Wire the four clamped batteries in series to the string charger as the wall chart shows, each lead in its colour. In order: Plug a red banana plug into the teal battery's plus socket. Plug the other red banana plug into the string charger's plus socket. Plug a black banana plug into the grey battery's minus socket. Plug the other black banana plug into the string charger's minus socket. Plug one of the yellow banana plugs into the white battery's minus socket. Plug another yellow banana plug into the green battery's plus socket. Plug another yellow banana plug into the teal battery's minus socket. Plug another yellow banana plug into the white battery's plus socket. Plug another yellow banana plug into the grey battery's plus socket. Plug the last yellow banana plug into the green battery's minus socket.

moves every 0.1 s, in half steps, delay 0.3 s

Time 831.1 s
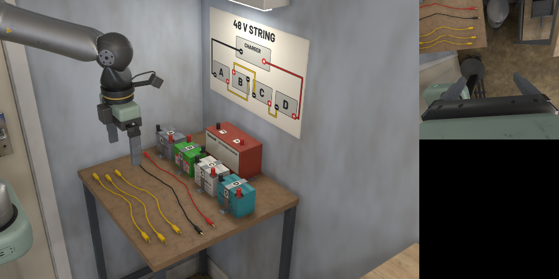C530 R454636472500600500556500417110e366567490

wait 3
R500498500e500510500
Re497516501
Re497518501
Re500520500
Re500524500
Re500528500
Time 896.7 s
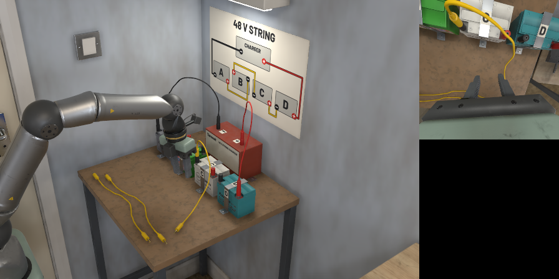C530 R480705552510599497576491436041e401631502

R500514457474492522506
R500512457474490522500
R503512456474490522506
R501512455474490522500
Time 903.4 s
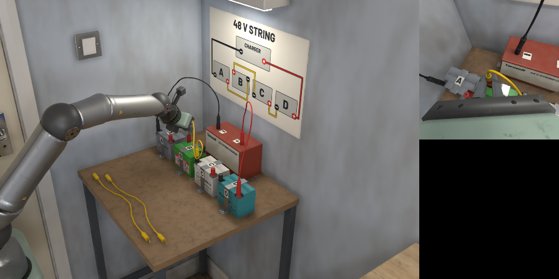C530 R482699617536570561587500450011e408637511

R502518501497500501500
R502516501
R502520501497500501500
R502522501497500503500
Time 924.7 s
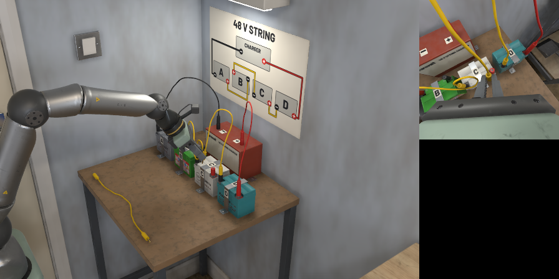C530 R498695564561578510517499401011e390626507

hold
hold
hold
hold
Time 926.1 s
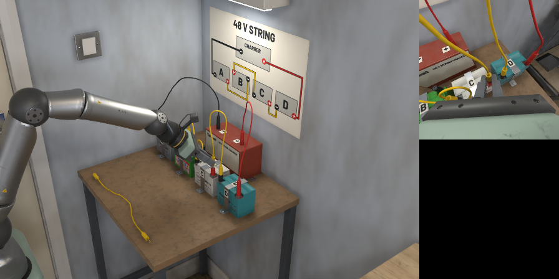C530 R504700563572568513518499402011e390626511

R500518500498500504500
R500516500
R500520500498500504500
R500524500
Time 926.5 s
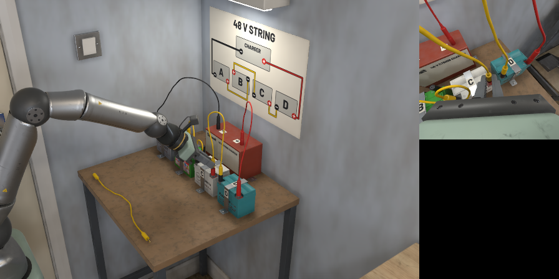C530 R504702563573568513518499402011e390626512

R500526500500500506500
R500526500
R500524500
hold
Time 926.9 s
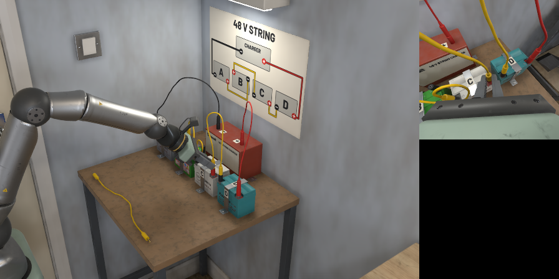C530 R504703563572568513518499402011e391627512

R500520500
R500516500498500504500
R500510500
R500506500
R500500500499500502500
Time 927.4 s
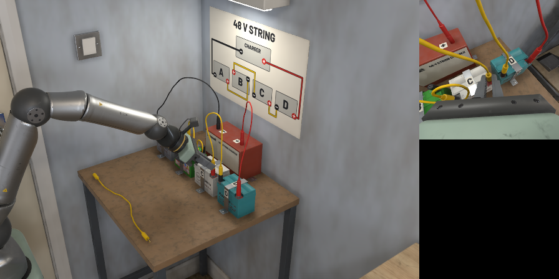C530 R504703563573568513518500402011e391627512

R500498500
R500496500
hold
hold
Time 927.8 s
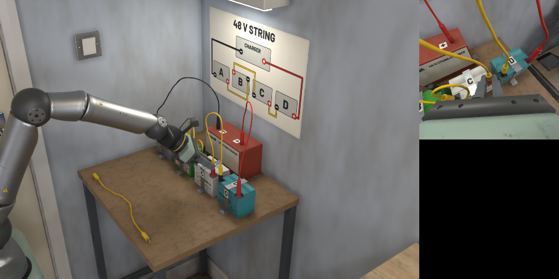C530 R504703563572568513518499402011e391627512

R500496500501500498513
hold
hold
hold
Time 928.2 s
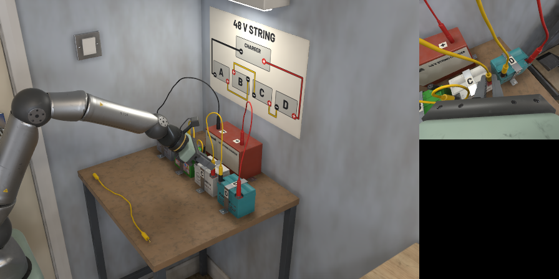C530 R504703563572568513518499402011e391627512

R487498499501502503500
R466492494501504507500
R448486494505508513500
R438490498510514524500
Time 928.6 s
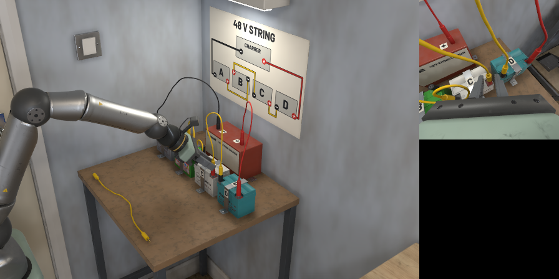C530 R504702563572568513518500402024e391626512

R433496505511516531500
R429500510513518531500
R430504512513518531500
R432506513512518533500
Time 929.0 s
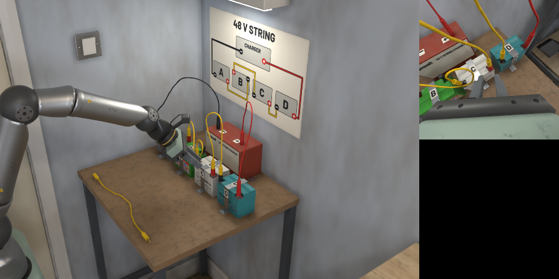C530 R492700562564576512510507401024e385623508

R433510516512518533500e498498490
R434510518513518531500
R435510516513518531506
R434510518512516533500
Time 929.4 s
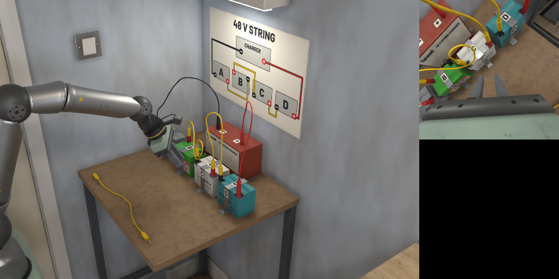C530 R476701565545588512493517402024e381622506

R434512518512516533506
R434512518513518531500
R435510516513518531505
R435510516512518533500
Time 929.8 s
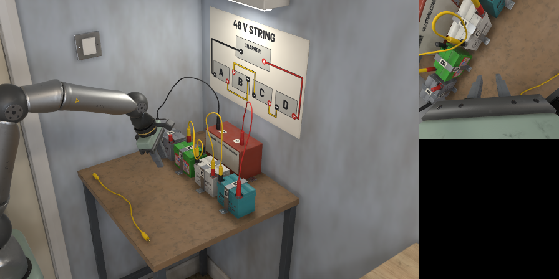C530 R461703569525595517475523406035e379621505

R434510518513516531506
R434510518513516531500
R437508517513518531505
R437510517513518531500
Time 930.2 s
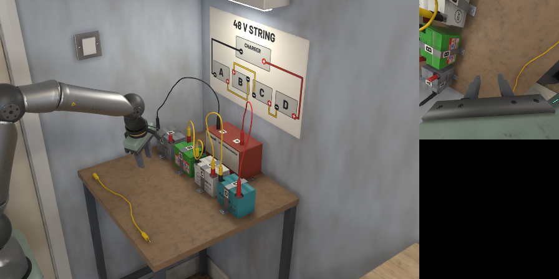C530 R446705574505597525456524413046e378620504

R437508517513516531505
R437508517513516531500
R434510518513518531505
R434510518513518531500
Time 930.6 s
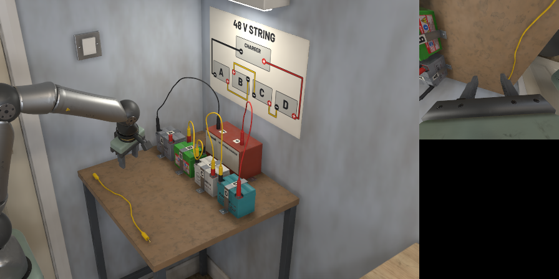C530 R432707578486593535440521423056e376620503

R437510517513518531505
R437510515513516531500
R439508516512514529500
R446508515510514524500
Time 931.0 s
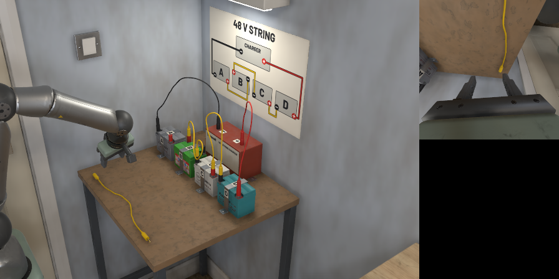C530 R417709582471583548426512434066e373619502

R459506511506510518500
hold
hold
R500500500
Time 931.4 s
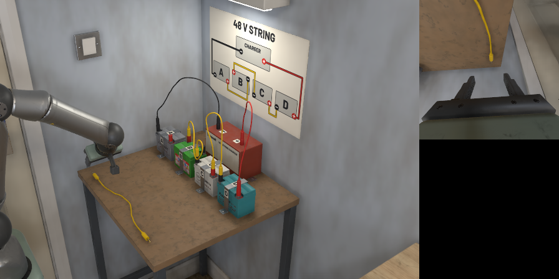C530 R405711585462572558417501444066e371619502

hold
R497508503500500500483
R492522510
R489538515500500500470
R486550518
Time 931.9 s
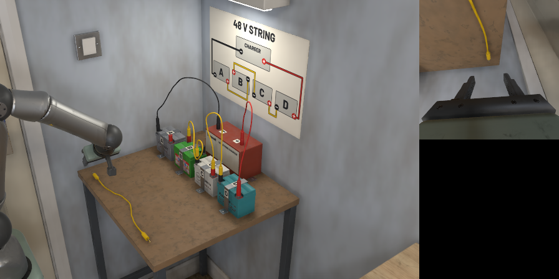C530 R403712586460571559417500444066e371618502

R487556516
R490552513e547516506
R495544507
R497532501
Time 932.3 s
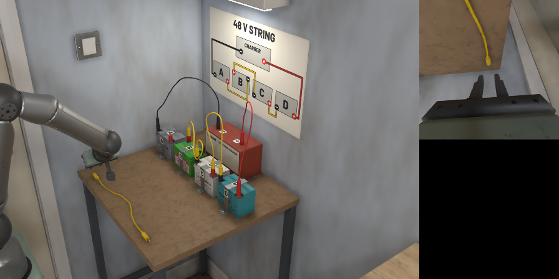C530 R401721589460571558417500444024e379621505

R497520501
R500510500
hold
hold
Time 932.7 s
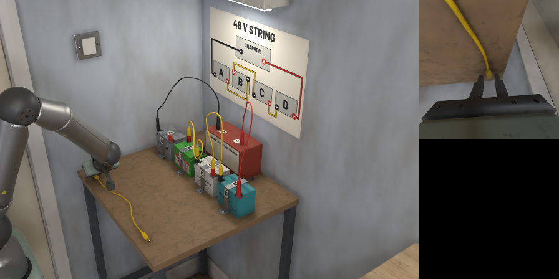C530 R399730591460571559417500444024e386624505

R500502500500500500476
hold
hold
hold
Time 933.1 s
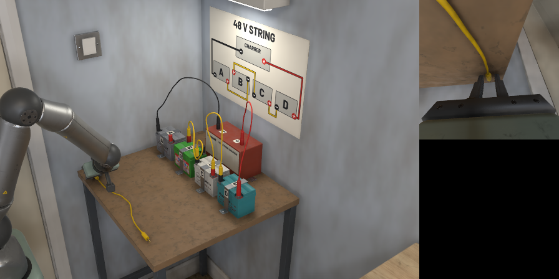C530 R399730591460571559417500444022e386624505

hold
hold
R504480502499496493500
R509460504499490487500
R518454508498484480500
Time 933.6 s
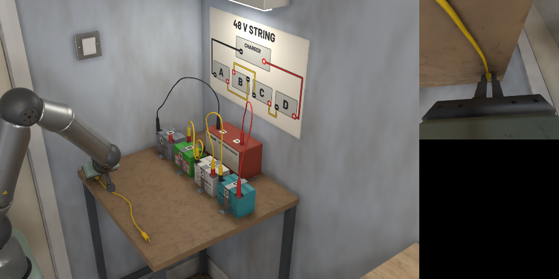C530 R400730591460570559417500444011e386624505

R530460512498480473500
R535464515499478471500
R539468516497478471500
R541474517497478471500
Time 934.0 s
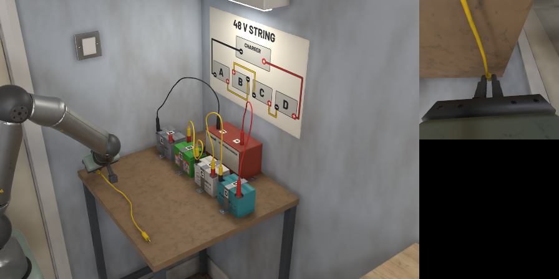C530 R403722592464576554423509437011e379621505

R541476517497478471500
R543476518497478471500
R541478517498478469500
R541480517498478469500
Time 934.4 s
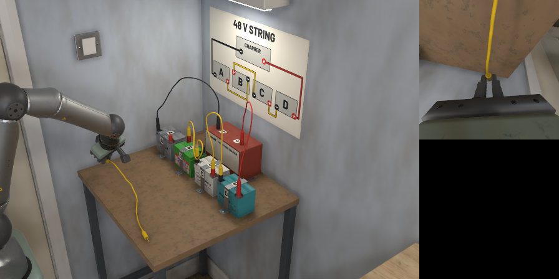C530 R410716595472583548437522426011e378621506

R541480517499478471500
R543480518499478471500
R541480517498478469500
R540480519498480469500
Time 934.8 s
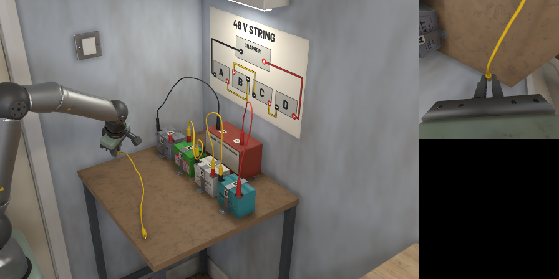C530 R420711599485589542457532416011e378621509

R540480519497480471500
R541482517497478471500
R538482518498478469500
R539480516498478469500
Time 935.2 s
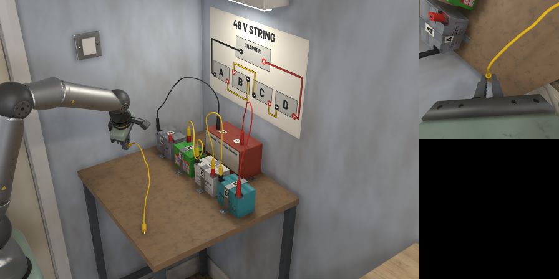C530 R429707602499592539481538410011e380622511

R538480518497478471500
R539482516497478471500
R537484515500478470500
R536484517500478470500
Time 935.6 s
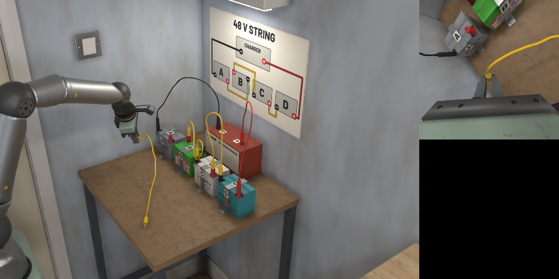C530 R438702606514592538506537407011e380623513

R536484517497478471500
R536486517497478471500
R537486515498478469500
R537488515498480469500
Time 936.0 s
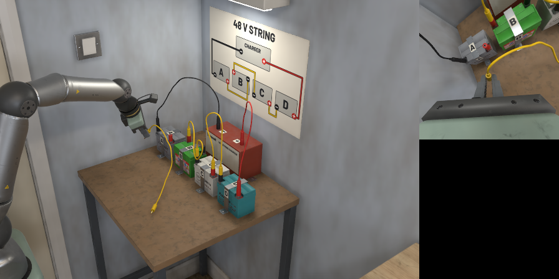C530 R446699610528587540530532410011e381623514

R536490517499480471500
R537494520499478471500
R538500518497478471500
R534506518499482476500
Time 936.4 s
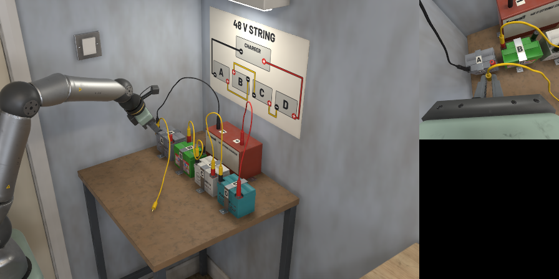C530 R455696613541581543550520416011e382624516

R527510518501488483500
R516510509499494491500
R506504502
R500498500
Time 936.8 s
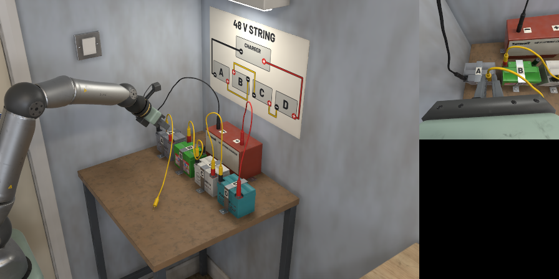C530 R463695618549572549566506425011e385626518

hold
hold
hold
hold
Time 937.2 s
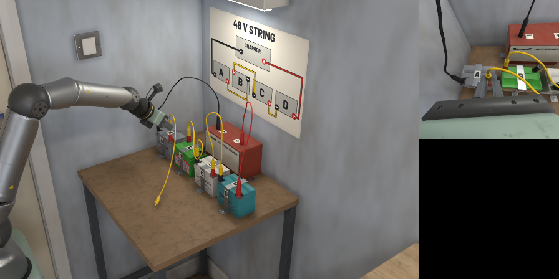C530 R465697619550570550568503427011e386626519

R500502500498498499500
R501508498497496497500
R501510498497496497500
R498510499
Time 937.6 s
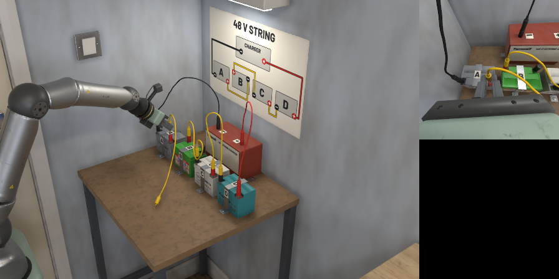C530 R465697619550570550568503427011e386626519

R498510499
R500512500
R500512500
R500512500
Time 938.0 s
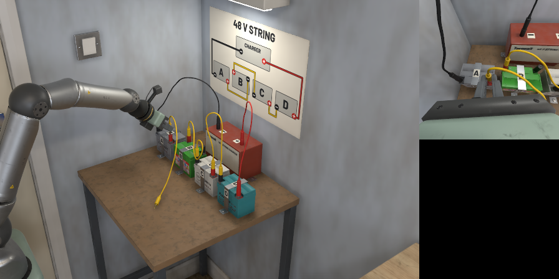C530 R465699619550570550570501429011e386627520

R500514500499500502500
R500516500
R500518500497500503500
R500516500
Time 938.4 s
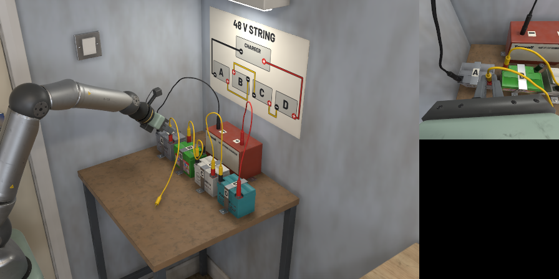C530 R465700619551570550570501428011e386627520

R500520500497500503500
R500524500
R500528500
R500526500496500505500
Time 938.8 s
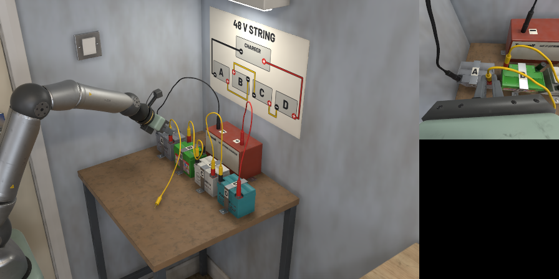C530 R465702619550570550570501428011e387627521

R500524500
R500522500
R500518500497500503500
R500512500
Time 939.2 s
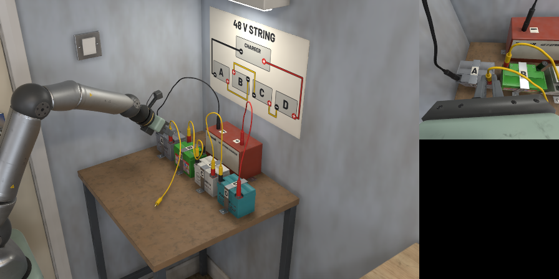C530 R465703619550571550570501428011e387627521

R500508500499500502500
R500502500
R500498500
R500496500500500500500
hold
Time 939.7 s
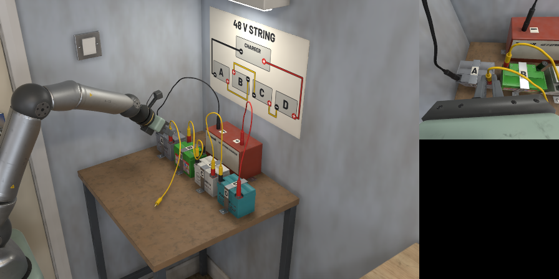C530 R465703619550570550570501429011e387627521

hold
R498496499500500500513
hold
hold
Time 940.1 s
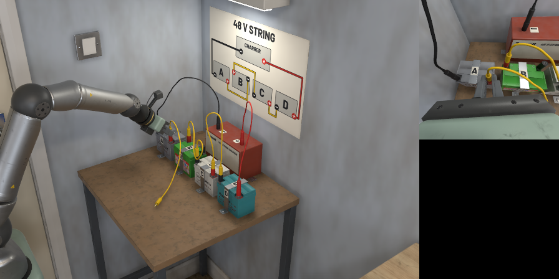C530 R465703619550571550570501428011e387627521

hold
R496498494497498501500
R482492480494498504500e497492475
R474488463488496508500
